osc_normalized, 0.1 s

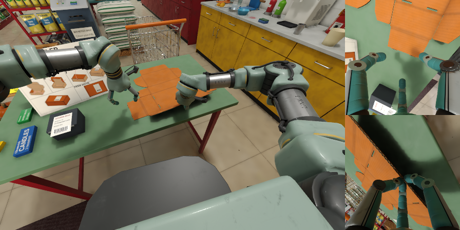R 570 -205 47, 48 -13 -87, -40 85 -35, 0, tips 0 -5 144, 11 5 146, -5 3 146. L 600 85 126, 23 0 -97, -48 -87 -11, 81, tips 0 49 147, 42 -24 146, -42 -25 146. Base. Camera 100 -19 544, 62 -16 -77, -25 -97 0

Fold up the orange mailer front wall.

[-0.021, 0.023, 0.000, -0.005, 0.013, -0.010, 0.54, 0.000, 0.000, 0.000, 0.000, 0.000, 0.000, 0.000, 0.000, 0.000, 0.000, 0.000, 0.000, 0.000, 0.000, 0.000, -0.15, 0.000, 0.000, 0.000, 0.000, 0.000, 0.000, 0.000, 0.000, 0.000, 0.019, -0.035, 0.005]
